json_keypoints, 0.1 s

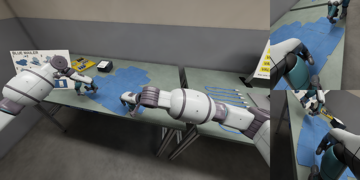R 592 46 42, 10 9 -99, 73 67 13, 19, tips 24 31 133, 25 86 135, 8 54 93. L 692 326 62, -24 1 -97, -39 91 11, 19, tips 24 -30 133, 25 -86 135, 8 -54 93. Base. Camera 204 0 582, 71 0 -70, 0 -100 0
{"right": {"points": [580.6, 35.3, 161.0, 578.2, 33.1, 39.5, 606.7, 59.2, 44.7], "thumb": [23.9, 30.7, 133.1], "index": [25.5, 85.9, 134.7], "middle": [8.5, 54.2, 93.3]}, "left": {"points": [721.5, 324.6, 177.9, 684.5, 343.9, 63.7, 699.9, 308.1, 59.4], "thumb": [24.0, -30.3, 133.2], "index": [25.5, -85.6, 135.2], "middle": [8.1, -54.2, 92.8]}, "base": [0.0, 0.0, 0.000]}

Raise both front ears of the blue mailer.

{"right": {"points": [580.3, 35.1, 160.6, 577.7, 32.9, 39.0, 606.3, 59.1, 44.2], "thumb": [23.8, 30.7, 133.1], "index": [25.2, 85.6, 134.5], "middle": [7.7, 54.2, 92.9]}, "left": {"points": [747.4, 338.0, 169.0, 718.5, 352.9, 51.9, 729.8, 315.4, 50.8], "thumb": [23.9, -30.4, 132.3], "index": [25.6, -86.1, 135.1], "middle": [8.1, -54.9, 93.0]}}
